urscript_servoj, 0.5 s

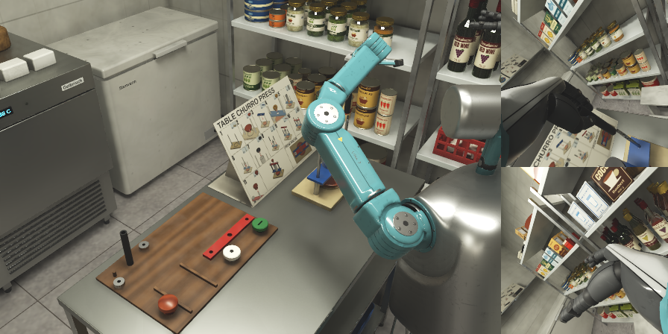R joints 93 42 -7 127 35 -106 120, 499 -317 547, 87 50 3, 50 -87 -2, 96, tips 15 -12 123, 21 106 124, 4 106 125. L joints 128 11 -83 72 72 -78 52, 634 -1 349, 20 -4 -98, -96 20 -21, 10, tips 15 -32 124, 23 -57 125, 6 -59 125. Torso joints 210. Base. Camera -438 817 991, 74 -33 -59, -41 -91 0
servoj([1.6271, 0.7414, -0.1273, 2.2081, 0.6034, -1.8575, 2.0885]) # right
rq_move(0) # right
set_thumb([0.015, -0.012, 0.123]) # right
set_index([0.021, 0.106, 0.124]) # right
set_middle([0.004, 0.106, 0.125]) # right
servoj([2.2333, 0.1928, -1.4415, 1.2563, 1.2617, -1.3632, 0.9074]) # left
rq_move(228) # left
set_thumb([0.015, -0.032, 0.124]) # left
set_index([0.023, -0.057, 0.125]) # left
set_middle([0.006, -0.059, 0.125]) # left
set_torso([0.210])
set_base([0.000, 0.000, 0.0000])

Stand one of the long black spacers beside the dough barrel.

servoj([1.6264, 0.7412, -0.1265, 2.2082, 0.6042, -1.8565, 2.0879]) # right
servoj([2.2230, 0.1757, -1.4463, 1.2568, 1.2446, -1.3549, 0.9290]) # left
rq_move(255) # left
set_thumb([0.014, -0.044, 0.120]) # left
set_index([0.023, -0.054, 0.124]) # left
set_middle([0.006, -0.051, 0.122]) # left
